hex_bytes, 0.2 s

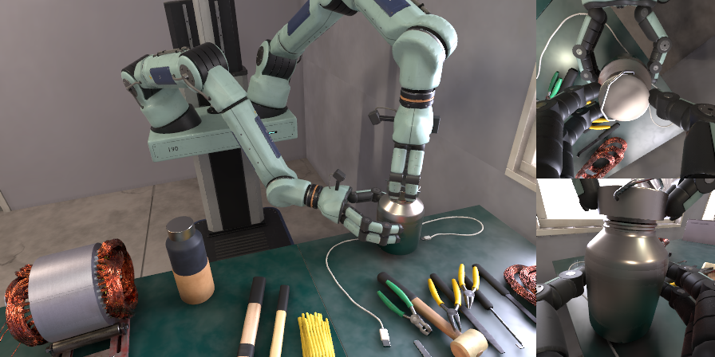R 247 501 656, 90 12 -41, -41 1 -91, 90, tips 0 -57 177, 15 55 178, -15 54 178. L 259 405 651, 0 100 3, 40 -3 92, 57, tips 0 40 176, 15 -40 178, -15 -39 178. Camera 576, -4 49 87, 100 9 0

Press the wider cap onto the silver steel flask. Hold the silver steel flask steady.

80080080080080080082B8008008008008008008008008007FB7F480E80A7EDC19B9A800800800800800800800800800
